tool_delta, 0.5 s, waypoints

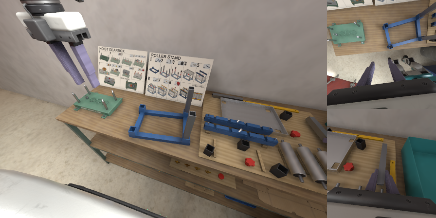R 802 480 254, 21 72 66, 95 1 -30, 25. L -245 186 308, 0 100 0, 96 0 -27, 50. Base. Head 15 45. Camera 524, 0 71 70, 100 0 0

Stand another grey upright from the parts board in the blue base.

R532350404523476542475 L499500500500500500500
